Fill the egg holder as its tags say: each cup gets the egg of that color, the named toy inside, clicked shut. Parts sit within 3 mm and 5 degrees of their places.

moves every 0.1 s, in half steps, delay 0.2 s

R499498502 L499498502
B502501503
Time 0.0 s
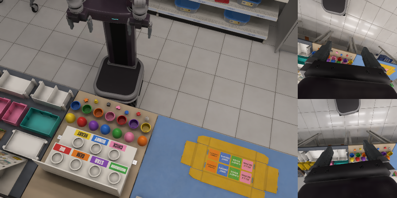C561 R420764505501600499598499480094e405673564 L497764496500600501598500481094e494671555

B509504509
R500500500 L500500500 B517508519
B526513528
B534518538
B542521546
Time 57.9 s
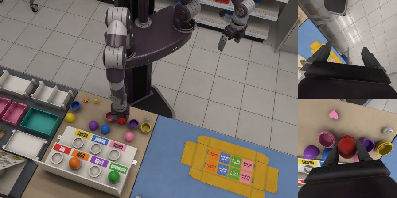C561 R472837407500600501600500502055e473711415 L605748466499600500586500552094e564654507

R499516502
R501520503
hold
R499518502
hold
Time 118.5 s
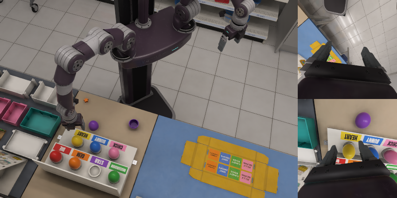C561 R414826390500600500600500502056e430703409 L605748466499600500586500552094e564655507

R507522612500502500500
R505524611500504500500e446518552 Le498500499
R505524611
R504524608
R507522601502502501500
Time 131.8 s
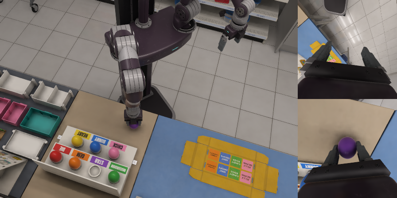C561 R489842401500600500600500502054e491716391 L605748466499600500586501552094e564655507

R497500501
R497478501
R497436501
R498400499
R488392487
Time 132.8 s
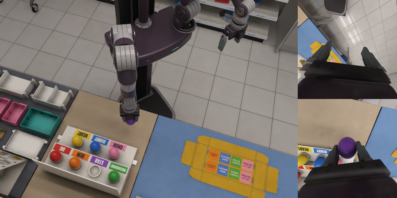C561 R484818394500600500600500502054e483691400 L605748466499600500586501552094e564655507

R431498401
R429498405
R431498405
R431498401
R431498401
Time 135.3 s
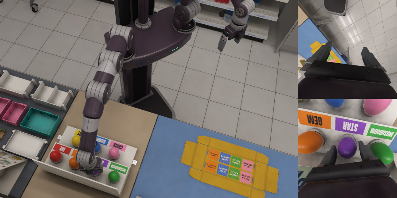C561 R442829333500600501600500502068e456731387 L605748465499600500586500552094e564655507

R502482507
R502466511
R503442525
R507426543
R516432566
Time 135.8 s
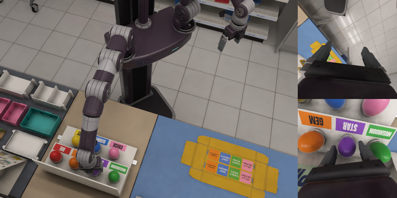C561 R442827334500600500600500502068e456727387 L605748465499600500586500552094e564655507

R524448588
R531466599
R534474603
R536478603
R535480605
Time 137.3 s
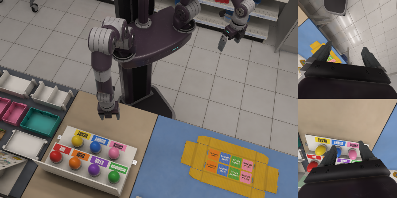C561 R460805393500600500600500502068e465680410 L605748466499600500586500552094e564655507

hold
hold
hold
R499498502
hold
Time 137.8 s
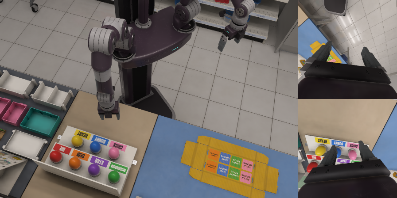C561 R461805393500600501600500502068e465680410 L605748466499600500586500552094e564655507

hold
hold
hold
hold
hold
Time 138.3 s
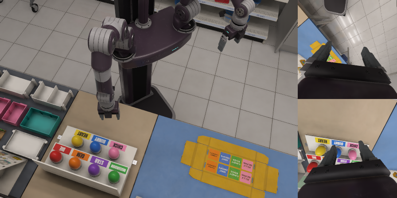C561 R460805393500600501600500502068e465680410 L605748466499600500586500552094e564655507

done
